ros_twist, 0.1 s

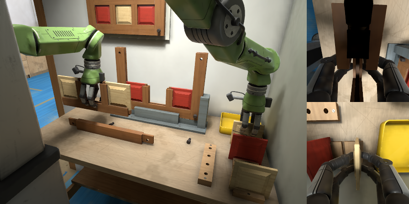R 480 -449 81, 1 -1 -100, 100 0 1, 9, tips 19 -13 145, 18 12 146, -18 12 146, -18 -13 145. L 382 147 139, -1 9 -100, 100 -2 -1, 15, tips 19 15 146, 18 -16 146, -18 -16 146, -18 15 146. Base. Camera -221 -331 470, 86 31 -41, 34 -94 1

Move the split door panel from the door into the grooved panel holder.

right_twist: {linear: {x: 0.002, y: 0.001, z: -0.008}, angular: {x: 0.00, y: 0.00, z: 0.00}}
right_gripper: {position: 0.000}
right_thumb: {thumb_x: 0.000, thumb_y: 0.000, thumb_z: 0.000}
right_index: {index_x: 0.000, index_y: 0.000, index_z: 0.000}
right_middle: {middle_x: 0.000, middle_y: 0.000, middle_z: 0.000}
right_ring: {ring_x: 0.000, ring_y: 0.000, ring_z: 0.000}
left_twist: {linear: {x: 0.000, y: 0.000, z: 0.000}, angular: {x: 0.00, y: 0.00, z: 0.00}}
left_gripper: {position: 0.000}
left_thumb: {thumb_x: 0.000, thumb_y: 0.000, thumb_z: 0.000}
left_index: {index_x: 0.000, index_y: 0.000, index_z: 0.000}
left_middle: {middle_x: 0.000, middle_y: 0.000, middle_z: 0.000}
left_ring: {ring_x: 0.000, ring_y: 0.000, ring_z: 0.000}
cmd_vel: {linear: {x: 0.000, y: 0.000}, angular: {z: 0.00}}
